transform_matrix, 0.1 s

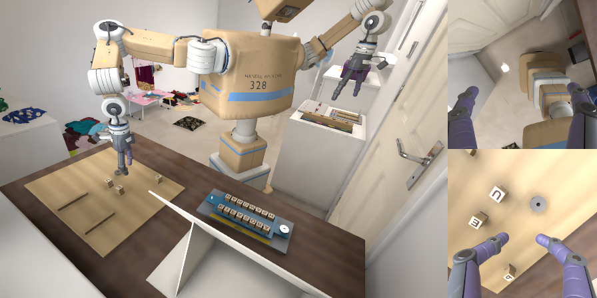R 28 -564 803, 0 1 -100, -91 42 0, 39, tips 0 -28 146, 0 28 147. L 308 200 1089, 0 0 -100, 0 -100 0, 126, tips 0 75 146, 0 -74 147. Base. Camera 693 -632 1292, -68 50 -54, 54 84 10
right matrix: -0.417 -0.909 0.002 0.028 -0.909 0.417 0.009 -0.564 -0.009 0.002 -1.000 0.803; gripper: 0.039; thumb: 0.000 -0.028 0.146; index: 0.000 0.028 0.147
left matrix: 1.000 -0.001 0.000 0.308 -0.001 -1.000 0.001 0.200 0.000 -0.001 -1.000 1.089; gripper: 0.126; thumb: 0.000 0.075 0.146; index: 0.000 -0.074 0.147
base: 0.000 0.000 0.000

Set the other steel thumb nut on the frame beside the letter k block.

right matrix: -0.191 -0.982 0.000 -0.005 -0.982 0.191 0.001 -0.589 -0.001 0.000 -1.000 0.798
left matrix: 1.000 -0.001 0.001 0.308 -0.001 -1.000 0.002 0.200 0.001 -0.002 -1.000 1.090
